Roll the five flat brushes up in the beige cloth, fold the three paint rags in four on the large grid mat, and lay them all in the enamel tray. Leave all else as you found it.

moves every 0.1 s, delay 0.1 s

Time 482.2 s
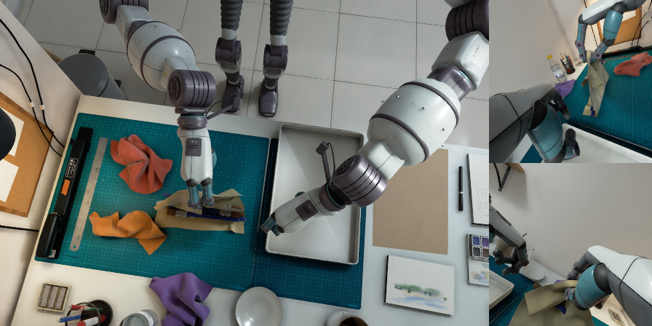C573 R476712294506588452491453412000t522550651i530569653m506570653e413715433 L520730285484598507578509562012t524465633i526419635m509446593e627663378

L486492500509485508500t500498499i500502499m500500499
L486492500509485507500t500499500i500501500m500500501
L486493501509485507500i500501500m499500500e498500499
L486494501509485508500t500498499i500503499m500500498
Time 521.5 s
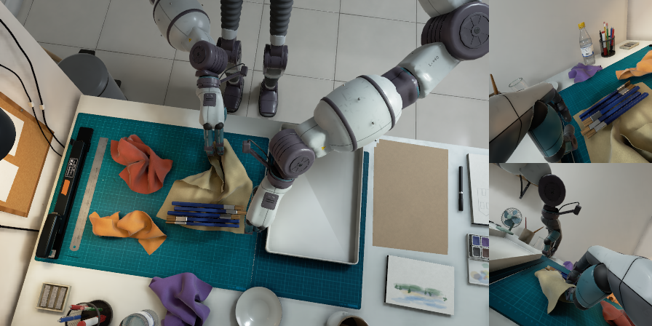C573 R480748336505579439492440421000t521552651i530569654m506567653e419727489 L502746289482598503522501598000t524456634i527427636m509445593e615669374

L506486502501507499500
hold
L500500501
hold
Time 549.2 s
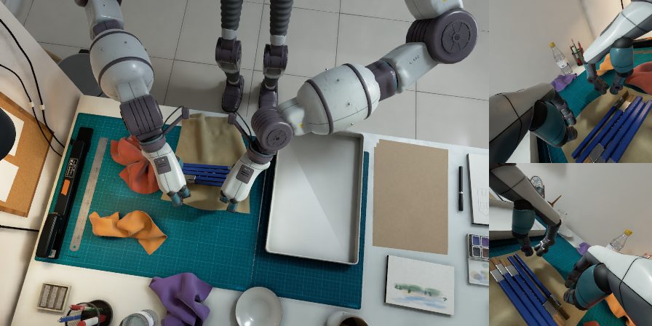C573 R456749307510599490527487405005t521545653i530571654m506571655e396709441 L489748303488599492545512588006t521455654i530429655m506429655e612680380

R495495498502485502500t500496500i500504500m500504500 L503495495501516498500t500504500i500497500m500497500
R496495498502484502500t500499500i500501500m500501500 L502494496502516498500t500500499i500500499m500500499
R496495498502484502500t500496500i500504500m500504500 L503495495502516498500t500504500i500496500m500496500e502472484
R496495498502484502500t500499500i500501500m500501500 L503495494502516498500t500501500i500499500m500499500
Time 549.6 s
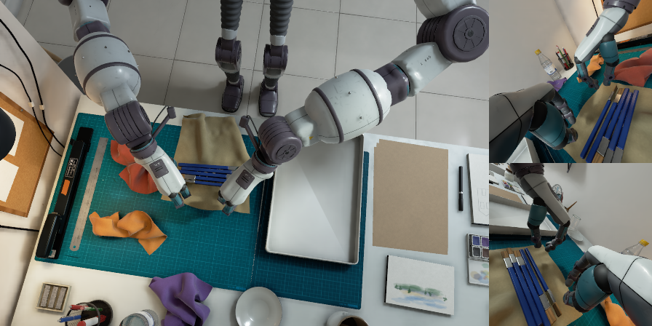C573 R454748307508599494545491411011t521542653i530574654m506574655e389702435 L490746301491599496562509578011t521458653i530427655m506426655e613671374

R495496498502485502500t500496500i500504500m500504500 L503495494502516497500t500504500i500496500m500496500
R496496498502485502500t500499500i500501500m500501500 L502496496502516497500t500501500i500499500m500499500
R498498499502484501500t500496500i500504500m500504500 L501498496501517498500t500504500i500495500m500496500
R499500498501484501500t500499500i500501500m500501500 L500501497501518499500t500501500i500498500m500499500
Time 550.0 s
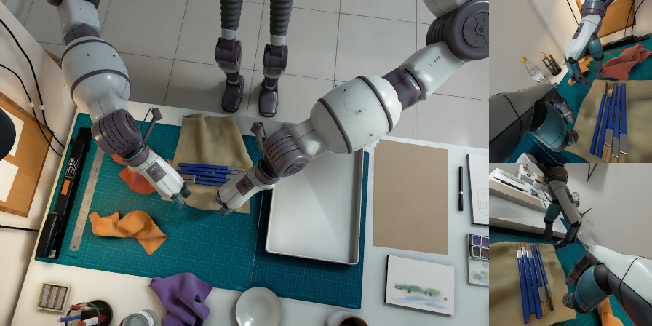C573 R453746306506600497564495423017t521539653i530577654m506577655e386696429 L491745300494600499579505561016t521461653i530424654m506423654e613661368

R499503498500484501500t500496500i500504500m500504500 L500503497500519499500t500505500i500496500m500496500
R499504498500484501500t500499500i500501500m500501500 L499503497500519499500t500501500i500499500m500499500
R498503498500484501500t500496500i500504500m500504500 L499504498500519499500t500504500i500496500m500496500
R499503498500483501500t500499500i500501500m500501500 L499503498500518499500t500501500i500499500m500499500e488501495
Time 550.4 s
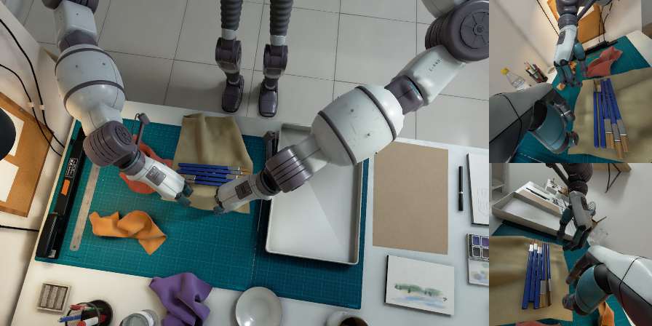C573 R452747305504600499582496443023t521536653i530580654m506580655e387693424 L491746298496600500594503535023t521464653i530420655m506420655e609657365

R499503498500483502500t500496500i500504500m500504500 L499503498500518499500t500504500i500496500m500496500
R499503498500484502500t500499500i500501500m500501500 L499503498500519499500t500501500i500499500m500499500
R499503498500484501500t500496500i500504500m500504500 L499504499500519499500t500504500i500496500m500496500
R499503498500485501500t501493500i500506500m500506500 L499503499499518499500t500507500i500494500m500493500
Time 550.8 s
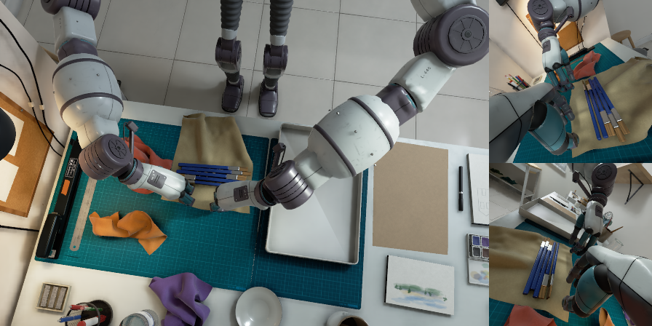C573 R452748305502600499593498464029t521533653i530583654m506583655e389690418 L491747298498600501600502509029t521467653i530417655m506417655e604659363

R499502498501490501500t501490500i500509500m500509500 L499501499499511499500t500510500i500491500m500490500
Ri500507500m500507500 L500500499500504499500i500493500
hold
Rt500498500i500502500m500502500 Li500498500
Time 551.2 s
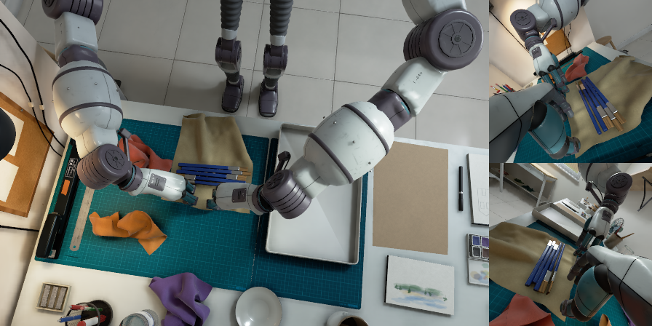C573 R451749304502600500597498475047t522524653i530592654m506592655e392689413 L491748297499600500600501496048t521476653i530408655m506407655e599661362

Rt499500500i500500501m500500499 L500501500i500499500
R499504500t500499500i500501500m500501500 L500505500t501501500i500499500m500499500
R499509500500500501500t500499500 L500509500500500499500i500499500
R499513501t500498500i500502500m500502501 L501511500t500502500i500499500m500498500
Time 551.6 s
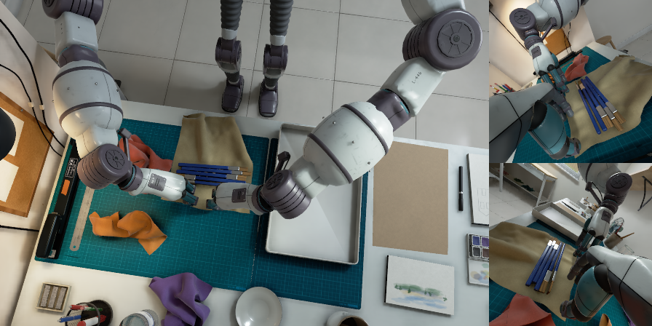C573 R451750304501600500597499475049t521523653i530593655m506593654e392689413 L491749297499600500600501496050t521477653i530407655m506406655e599661362

R499511500500500501500m500501500 L501511500500500499500i500499500m500499500
R499508500i500501500 L501509500e497501499
R500505500 L500506500
R500504500 L500504500
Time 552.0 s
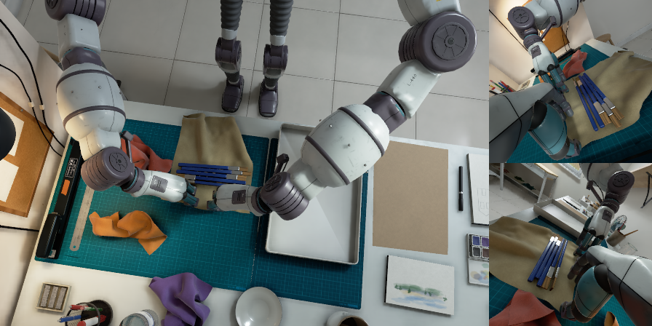C573 R451754304500600500597500475052t521522653i530595655m506594655e393690413 L491753297500600500600500496052t521478653i530406655m506405655e597663362

R500504501 L500504501
hold
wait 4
Rt501502500i500499500 L499500500t500498500i500501500m500501500
R501501499t501506499i500496499m500498499 L498500500t501494500i500504500m500502500
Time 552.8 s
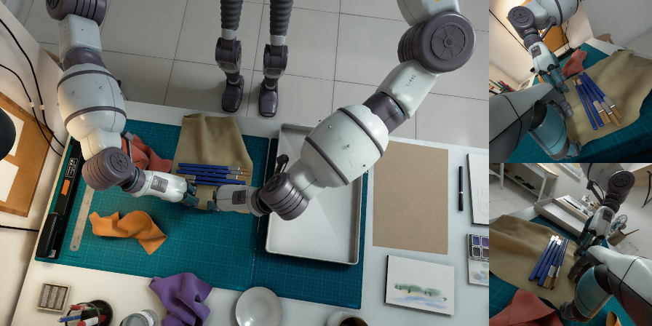C573 R451755305500600500597500475052t521522653i530595655m506594655e393690413 L491754297500600500600500496053t521479653i530406655m506405655e597663362

R502501499t501511498i500494499m500496499 Lt501489499i500506499m500504499
Rt501513498i500493499m500496499 L498500500t501488498i500508499m500505499
R502500500i500494500m500496500 Lt499501500i500501500m500501500
R502500499t500507500i500495500m500497500 L498500500t499502501i500501501m500503501
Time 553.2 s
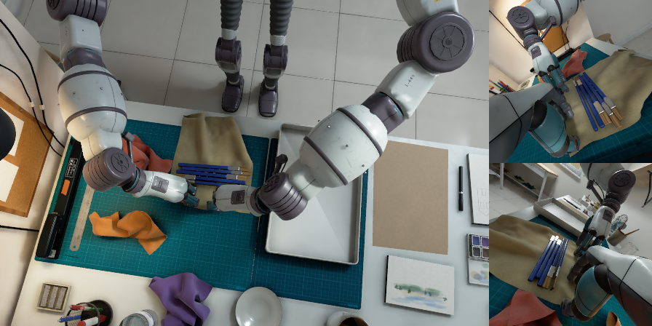C573 R451755304500600500597500475042t522528652i530590654m506592654e394690413 L490754297500600500600500496041t522471653i530410654m506408654e597663362

R502500499t500505500i500496500m500496500 Lt499502501i500502501m500504501
Rt500505500i500496500m500496500 L498500500t500497500i500504500m500505500
R501500500t500504499i500495499m500495500 Lt500496500i500505500m500505500
R502500500t500504499i500495499m500495500 L498500500t500496499i500503499m500502499
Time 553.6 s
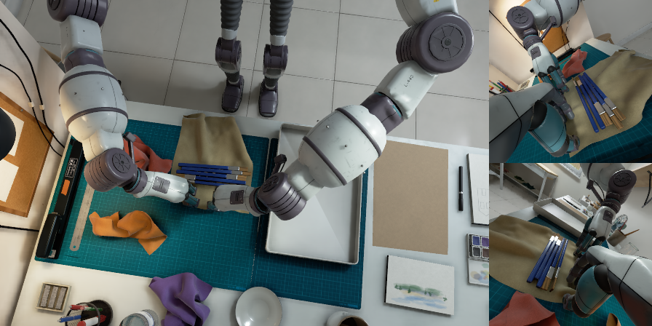C573 R452755304500600500597500475027t522537652i530584654m506587654e394690413 L490754297500600500600500496037t521471653i530413655m506412655e596663362

R502500499t500504499i500496499 Lt500492499i500505499m500503499
R502500499i500497500m500497500 L498500500t500493499i500505499
Rt500503500 Lt500502501i500499501m500500501
R502500500t500503500i500498500m500498500 L498500500t500502501i500501501m500503501
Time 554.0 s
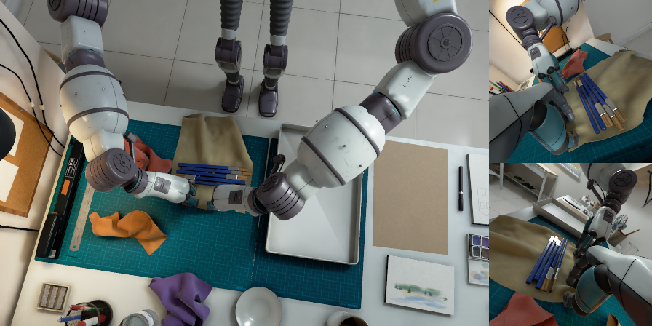C573 R453755304500600500597500475017t522543651i530578653m506582654e394690412 L489754297500600500600500496024t522463652i530420654m506417654e596663362

R502500500t500503500i500498500m500498500 Lt500499501i500503501m500504501
R502500500t500503500i500497500m500497500 L498500500t500496500i500505500m500505500
R501500499i500497500 Lt500495500i500506500m500506500
R502500499t500503500i500497500m500497500e498497499 L498500500t500495500i500506500m500506500
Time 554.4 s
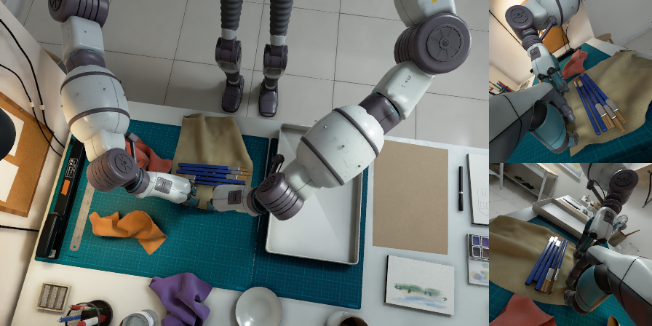C573 R453755304500600500597500475011t523546651i530576653m506579654e395691412 L488754297500600500600500496021t522463653i530422655m506420655e595663362

Ri500497500m500497500 Lm500506500
Rt500503499 L498500500t500496500
Rt500503499i500497499m500497499 Lt500496499i500504499m500502499
Lt500492498i500507498m500503499
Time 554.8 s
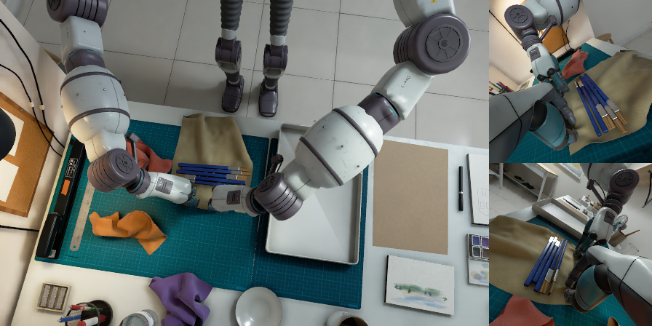C573 R454755304500600500597500475005t523548651i530572653m506576654e394690412 L488754297500600500600500496011t522459653i530428655m506427655e595663362

Lt500491497i500508497m500504498
Ri500499500m500499500 Lt500492498
R501500500 Lt500494498i500504499
Rt500502500 Lm500501500
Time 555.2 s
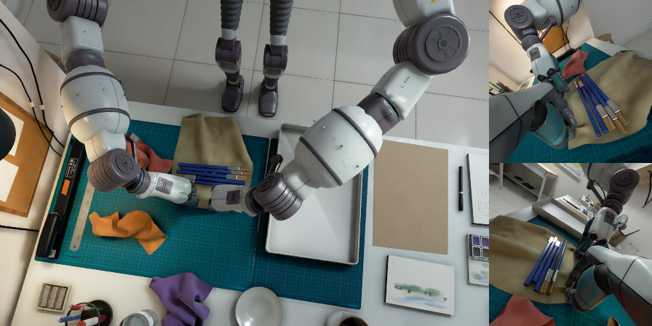C573 R454755304500600500597500475001t523550650i530570652m506573653e394690412 L488754297500600500600500496000t522450651i530435652m506431653e594663362

R501500500i500499500m500499500 L499500500m500502500
R501500500 Lt501496499
Rt500502500i500498500m500499500 Li500504499
Rm500499500
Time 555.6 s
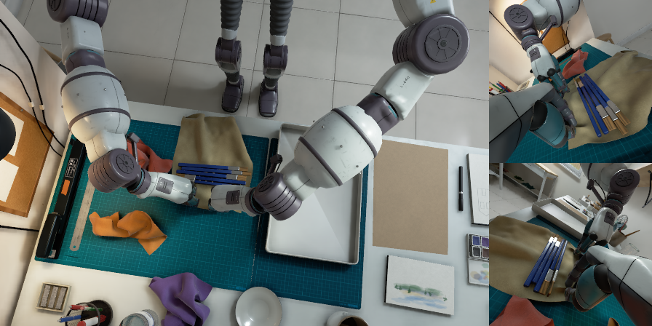C573 R454755304500600500597500475000t523551650i530571653m506572653e394690412 L487754297500600500600500496000t521449651i530435653m506433653e594663362

Rt500503499i500497499 Lt501496499i499504499m500501500
Rm500498500 Lt501495499m500502500
Rt500504499i500497499 Li499505498
hold
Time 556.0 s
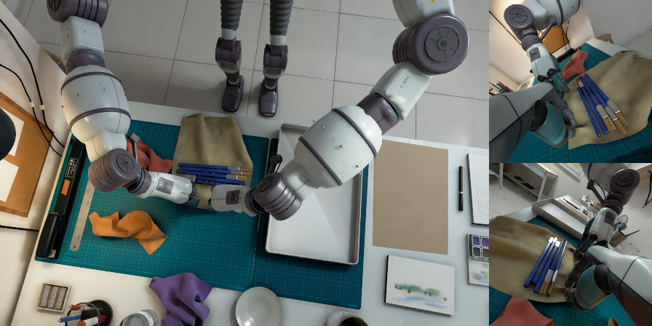C573 R454755304500600500597500475000t523551651i530570653m506572653e394690412 L487754297500600500600500496000t521449651i529435654m506433653e594663362

Lt501494498i500506498m500502499
Ri500496499
R500499500 L500500501
R500497501498500499500m500498500 L501497502499500502500
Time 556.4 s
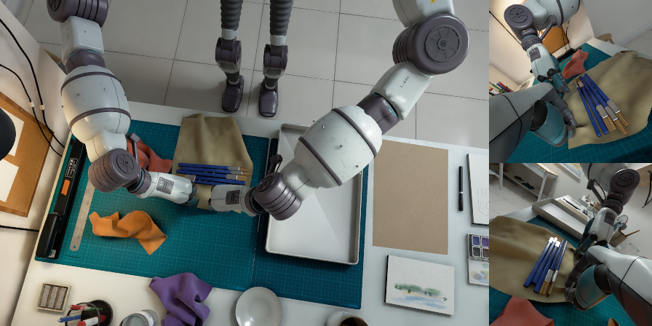C573 R454755304500600500597500475000t523551651i530571653m506571653e394690412 L487754297500600500600500496000t521449651i529436654m506434653e594663362

R500494502496500497500 L501494502497500504500
R499493503496500496500t500505499i500496499 L502493502497500505500
R499492503496500496500i500495499 L501492503497501506500
R499493503496500496500 L502493503497501506500
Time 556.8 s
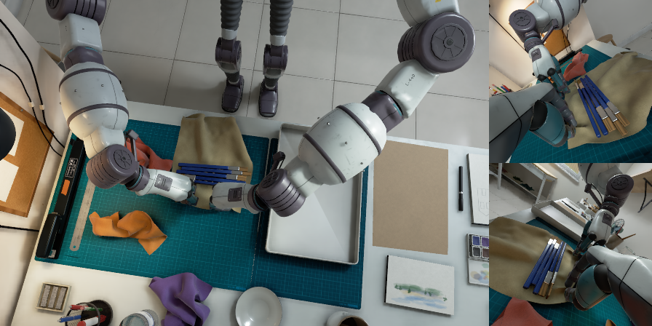C573 R455753304503600497597496475000t523551651i530570653m506570654e392691414 L487752298497600498600503496000t521449651i529436654m506434653e598664363

R500493503496500495500t500506498m500498499 L502493503497500505500
R499493503496500495500i499494498m500497499 L502493503498500505500
R499494503496500496500 L502493503498500505500
R499496502
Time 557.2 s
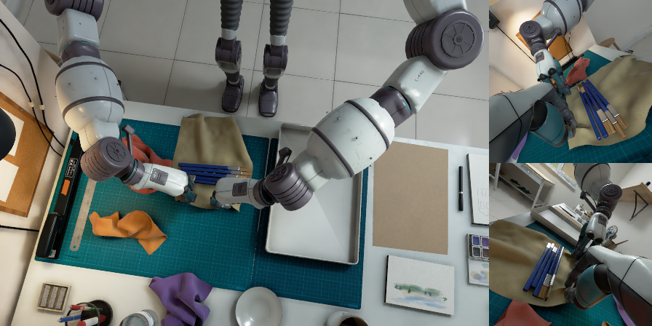C573 R455750305510599490596488476000t523550652i530570654m506570654e390692419 L488749299488599493599512495000t521449651i529436654m506434653e604665366

R500499501499500499500 L500499501499500502500
R500500500
hold
hold
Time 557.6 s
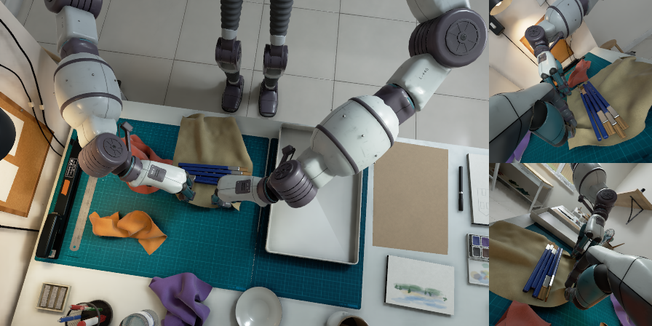C573 R454749306512599488596485476000t523551652i529570654m506568653e389693421 L488748300485599492599515495000t521449651i529436654m506434653e606666367

hold
hold
R501499503498500500500 L500498503498500500500
R501497505496500500500 L501496506496500500500e510494501
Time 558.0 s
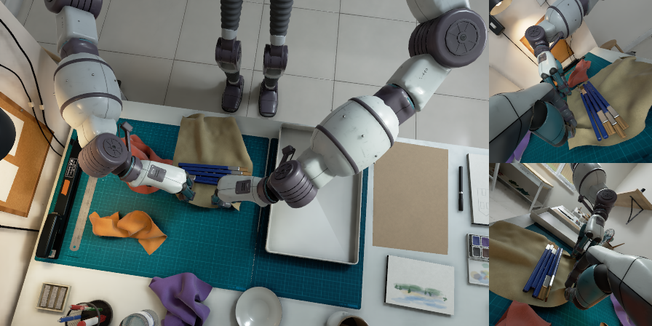C573 R454749306512599488596485476000t523551652i529570654m506568653e389693421 L488748300485598492599515495000t521449651i529436654m506434653e606666367

R501496507494500501500 L502494508494500501500e513493503
R501494507494499501500 L502493508494500501500
R501495507494499501500 L501494508495500501500
R500497507494500501500 L501496508495501501500
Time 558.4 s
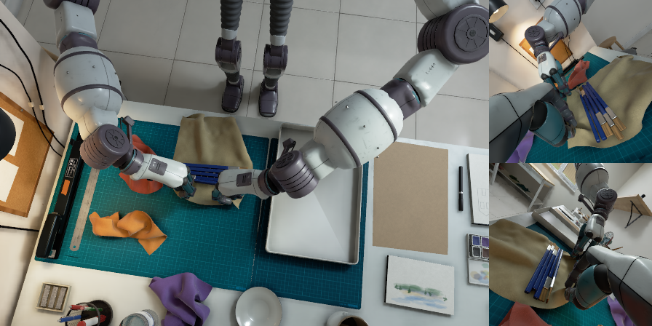C573 R455748307511598482596485477000t522551652i529570654m506568653e387694425 L488746302484598486599515494000t521449651i529436654m506434653e610664369

R501498507494500500500 L501496509494501501500
R501497508494500500500 L502496510494500501500
R501497509494500501500 L502496510494500501500
R501497510494500501500 L502497511494500501500
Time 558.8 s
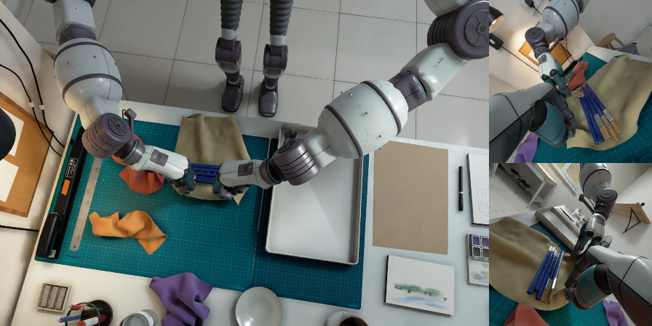C573 R455746310510596473596484479000t522551651i529570654m506568653e384695431 L489744305483596477598516492000t520449651i529436654m506434653e615663371

R501498510494500501500 L502497510493500501500
R501497509494500501500 L502497510494500501500e512495504
R501497508495500500500 L501496509496500501500
R501496506497500500500 L501495507497500501500
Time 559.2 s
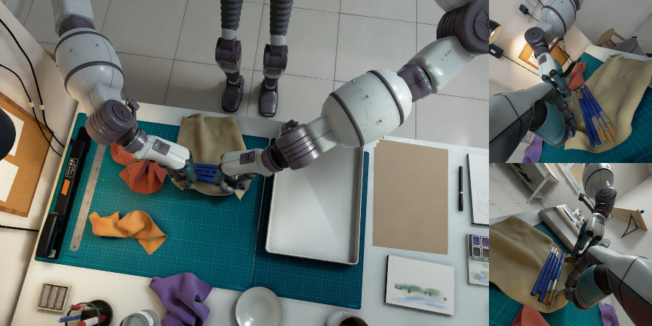C573 R455745314508593464597484480000t522551651i529570654m506568653e381696438 L490742309482593468598516491000t520449651i529436654m506435653e620661373

R501495505498500500500 L500495506
R501495505 L501495505498501500500
R501495506498500500500 L501495505
R501495505 L501495505498500501500
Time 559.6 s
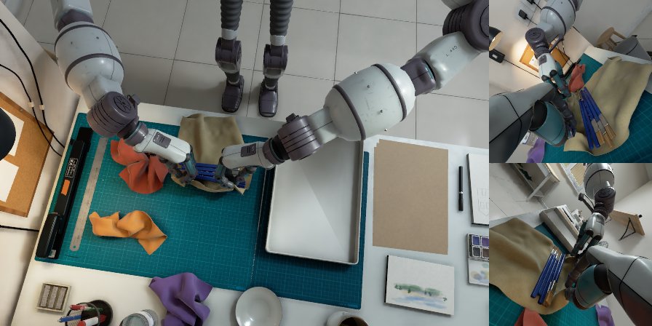C573 R456743316508592461597483481000t522551651i529570654m506568653e379696441 L490741312481592466598517490000t520449651i529436654m506435653e623660374

R501496505498500501500 L500495506
R501495505 L501495505498500500500
R501495506498500500500 L501495505498500500500
R500495505 L501496506
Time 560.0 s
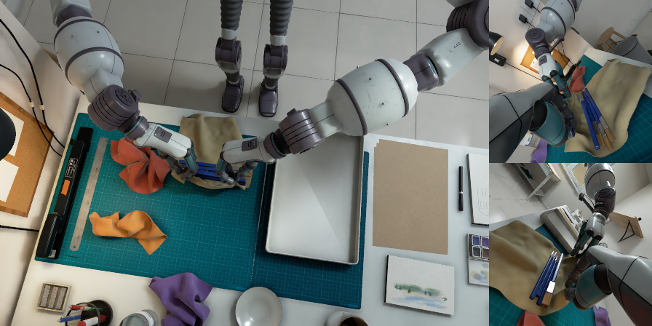C573 R456741318507591459597483481000t522551651i529570654m506568653e377696443 L491738314480591463598517489000t520449651i529436654m506435653e625660375

R501496506498500500500 L501496506498500500500
R500495505 L501495505
R501496506498499500500 L501496506498500500500
R501495505498499500500 L501495505
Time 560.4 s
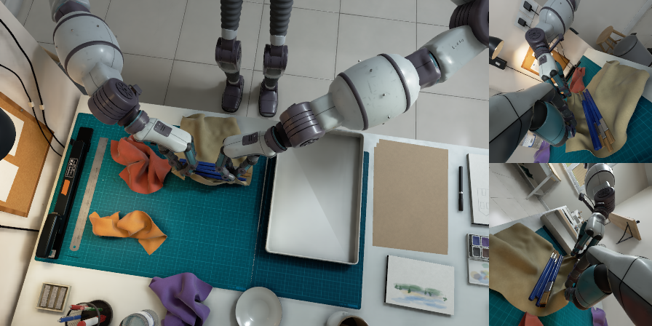C573 R456739320507590456597483481000t522551651i529570654m506568653e376695446 L491736316480590461598517489000t520449651i529436654m506435653e627660377

R501496505498500501500 L500495506498500501500
R501495505 L500495505
R501497504499500500500
R500499501
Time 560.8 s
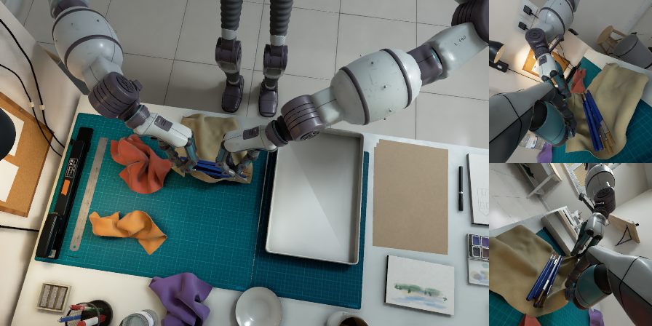C573 R457736322507589454597483482000t522551651i529570654m506568653e374695448 L491734318480589458598517489000t520449651i529436654m506435653e629661379

L500500500
hold
hold
hold
